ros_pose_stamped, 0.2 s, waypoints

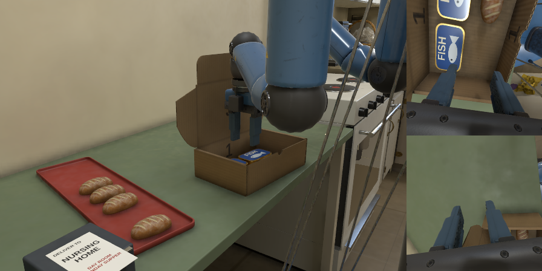R 407 -293 993, 24 -6 -97, -97 -1 -24, 36. L 325 30 897, 0 -1 -100, -100 0 0, 53. Base. Camera -216 702 1172, 69 -66 -30, -70 -71 -2
right_pose: {position: {x: 0.4068, y: -0.2932, z: 0.9926}, orientation: {x: -0.704, y: 0.699, z: -0.107, w: 0.065}}
right_gripper: {position: 0.0363}
left_pose: {position: {x: 0.3253, y: 0.0298, z: 0.8972}, orientation: {x: 0.708, y: -0.706, z: 0.002, w: 0.003}}
left_gripper: {position: 0.0530}
base: {forward: 0.0000, left: 0.0000, turn_left: 0.000}

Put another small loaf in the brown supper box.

right_pose: {position: {x: 0.4068, y: -0.2937, z: 0.9924}, orientation: {x: -0.704, y: 0.699, z: -0.107, w: 0.065}}
left_pose: {position: {x: 0.3305, y: 0.0829, z: 0.8971}, orientation: {x: 0.706, y: -0.708, z: -0.002, w: 0.000}}
base: {forward: 0.0000, left: -0.0001, turn_left: 0.000}
